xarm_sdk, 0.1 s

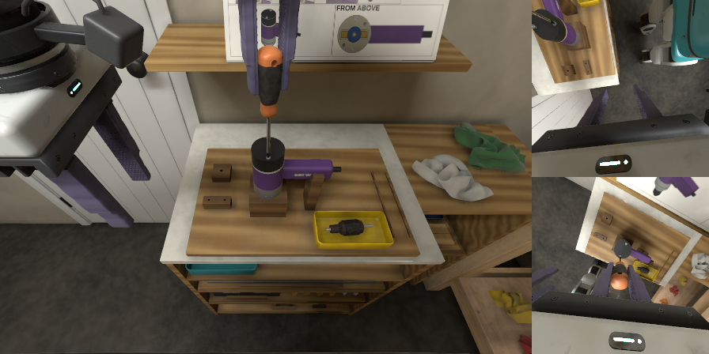R 468 -2 375, 0 0 -100, 28 -96 0, 32. L 319 176 305, 0 0 -100, -100 0 0, 60. Base. Head 0 52. Camera 145 0 564, 62 0 -79, 0 -100 0
right.set_servo_cartesian([468.0, -2.2, 375.2, -180.0, -0.2, 16.0])
right.set_gripper_position(215)
left.set_servo_cartesian([319.4, 175.9, 304.9, -179.9, -0.1, -90.2])
left.set_gripper_position(398)
base.move(0.0, 0.0, 0.0)
head.move(0.1, 52.0)

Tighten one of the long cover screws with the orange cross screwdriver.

right.set_servo_cartesian([468.1, -6.2, 375.2, -179.9, 0.3, -10.5])
right.set_gripper_position(1)
left.set_servo_cartesian([319.2, 175.8, 304.9, -179.9, -0.1, -90.3])
base.move(0.0, 0.1, 0.0)
head.move(0.1, 51.9)
